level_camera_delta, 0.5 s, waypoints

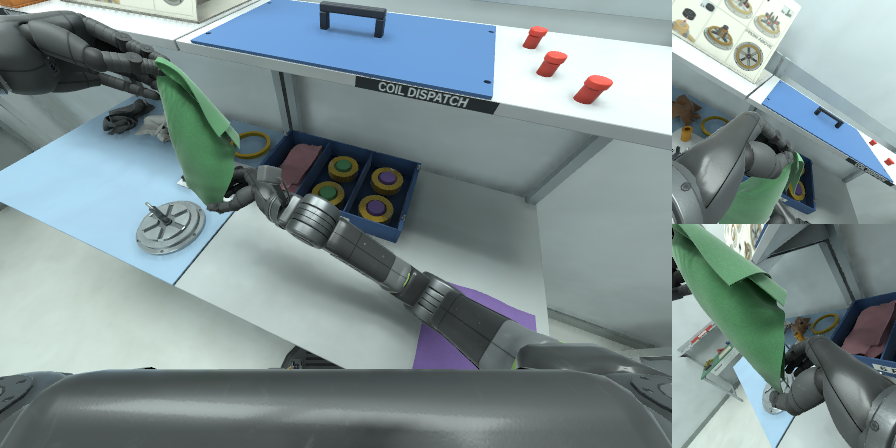R -236 341 294, -96 26 -8, -8 0 100, 35, tips 15 19 124, 21 69 125, 4 71 126, -12 71 122, -27 71 109. L -232 129 328, 92 37 12, 13 1 -99, 0, tips 17 -43 122, 22 -52 126, 4 -44 124, -12 -47 122, -27 -49 109. Base. Head 0 54. Camera 575, 0 83 55, 100 0 0

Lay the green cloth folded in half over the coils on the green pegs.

R500500500500500500481t500509500i500490500m500488500r500490500l500490500 L500500500500500500501t507455466i495535479m502513492r500500500l500500500 B500501500 E500500
